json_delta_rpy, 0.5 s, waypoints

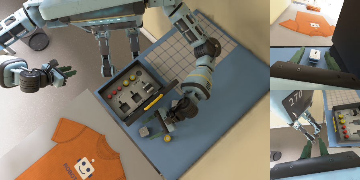R 332 -189 985, -49 49 -72, 70 71 1, 25. L 620 141 878, 31 -83 -46, -94 -35 0, 68. Base. Camera 751 135 1829, -33 -4 -94, 8 99 -7

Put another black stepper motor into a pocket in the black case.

{"right": {"position": {"x": 0.1, "y": -0.1, "z": -0.1}}, "left": {"position": {"x": -4.3, "y": -4.0, "z": -58.2}, "rotation": {"roll": 0.1, "pitch": -0.2, "yaw": -1.1}}, "base": {"forward": 0.0, "left": -0.2, "turn_left": 0.0}}
